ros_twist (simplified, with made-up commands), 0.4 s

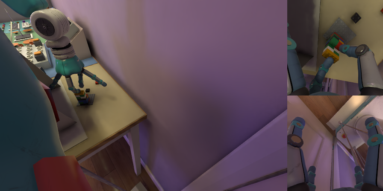R 121 -223 670, -1 0 -100, 0 100 0, 126, tips 0 -73 123, 72 0 123, 0 72 123, -72 0 123. L 191 479 879, -5 -7 -100, 63 77 -8, 19, tips 0 19 123, 96 0 109, 0 -13 118, -96 0 108. Base. Head 47 45. Camera 130 57 1188, 48 52 -70, 73 -68 0

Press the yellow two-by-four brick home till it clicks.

right_twist: {linear: {x: 0.000, y: 0.000, z: 0.000}, angular: {x: 0.00, y: 0.00, z: 0.00}}
right_gripper: {position: 0.126}
right_thumb: {thumb_x: 0.000, thumb_y: 0.000, thumb_z: 0.000}
right_index: {index_x: 0.000, index_y: 0.000, index_z: 0.000}
right_middle: {middle_x: 0.000, middle_y: 0.000, middle_z: 0.000}
right_ring: {ring_x: 0.000, ring_y: 0.000, ring_z: 0.000}
left_twist: {linear: {x: 0.050, y: 0.011, z: 0.093}, angular: {x: 0.00, y: 0.00, z: 0.02}}
left_gripper: {position: 0.038}
left_thumb: {thumb_x: 0.000, thumb_y: 0.000, thumb_z: 0.000}
left_index: {index_x: 0.000, index_y: 0.000, index_z: 0.000}
left_middle: {middle_x: 0.000, middle_y: -0.005, middle_z: 0.001}
left_ring: {ring_x: 0.000, ring_y: 0.000, ring_z: 0.000}
cmd_vel: {linear: {x: 0.000, y: 0.000}, angular: {z: 0.000}}
head: {pan: 0.00, tilt: 0.00}
